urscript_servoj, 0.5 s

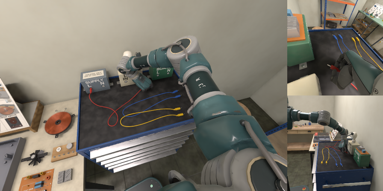R joints 89 26 -124 64 -92 89 9, 606 -268 984, 31 -18 -93, -78 -61 -15, 2, tips 18 34 106, 19 57 108, 7 45 65, -10 41 58, -22 41 53. Torso joints 852. Base. Head -25 52. Camera 124 -35 1567, 56 -26 -79, -42 -91 0
servoj([1.5562, 0.4464, -2.1596, 1.1162, -1.5970, 1.5482, 0.1607])
rq_move(251)
set_thumb([0.018, 0.034, 0.106])
set_index([0.019, 0.057, 0.108])
set_middle([0.007, 0.045, 0.065])
set_ring([-0.010, 0.041, 0.058])
set_little([-0.022, 0.041, 0.053])
set_torso([0.852])
set_base([0.000, 0.000, 0.0000])
set_head([-0.4290, 0.9008])

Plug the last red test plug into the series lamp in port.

servoj([1.6813, 0.4753, -2.1718, 1.4742, -1.7605, 1.4750, 0.0357])
rq_move(255)
set_thumb([0.019, 0.044, 0.102])
set_index([0.020, 0.048, 0.103])
set_middle([0.007, 0.045, 0.064])
set_ring([-0.010, 0.043, 0.056])
set_little([-0.022, 0.042, 0.052])
set_base([0.000, 0.000, -0.0001])
